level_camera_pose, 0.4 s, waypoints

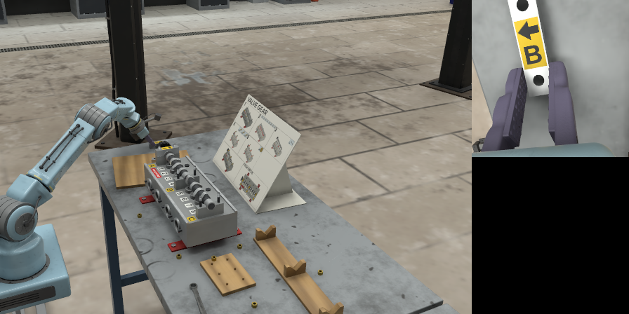R -333 895 1977, 53 82 21, 38 -1 -93, 20. Base. Camera 922, 1 43 90, 100 -1 0
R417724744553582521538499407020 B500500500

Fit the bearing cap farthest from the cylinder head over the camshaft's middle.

R417722744553582521536500407000
